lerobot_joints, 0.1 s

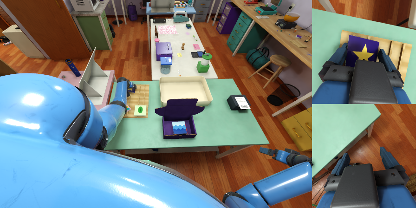R joints 38 11 111 15 -101 -32, 488 -460 174, 42 0 -91, 0 -100 0, 94. L joints 36 36 42 9 -47 -12, 628 588 26, 49 22 -85, 47 -88 4, 93. Torso joints 704. Base. Head 28 56. Camera 92 33 838, 49 26 -83, 47 -88 0
{"right_j1.pos": 37.8, "right_j2.pos": 11.4, "right_j3.pos": 110.6, "right_j4.pos": 15.3, "right_j5.pos": -101.2, "right_j6.pos": -32.0, "right_grip.pos": 100, "left_j1.pos": 36.4, "left_j2.pos": 36.1, "left_j3.pos": 41.9, "left_j4.pos": 8.9, "left_j5.pos": -46.7, "left_j6.pos": -12.1, "left_grip.pos": 99, "t1.pos": 703.9, "forward.pos": 0.0, "left.pos": 0.0, "turn_left.pos": 0.0, "pan.pos": 27.8, "tilt.pos": 56.1}

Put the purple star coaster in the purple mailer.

{"right_j1.pos": 37.8, "right_j2.pos": 11.4, "right_j3.pos": 110.6, "right_j4.pos": 15.3, "right_j5.pos": -101.2, "right_j6.pos": -32.0, "right_grip.pos": 100, "left_j1.pos": 36.5, "left_j2.pos": 35.8, "left_j3.pos": 43.0, "left_j4.pos": 9.3, "left_j5.pos": -47.6, "left_j6.pos": -12.2, "left_grip.pos": 89, "t1.pos": 703.8, "forward.pos": 0.0, "left.pos": -0.2, "turn_left.pos": 0.0, "pan.pos": 27.7, "tilt.pos": 56.2}
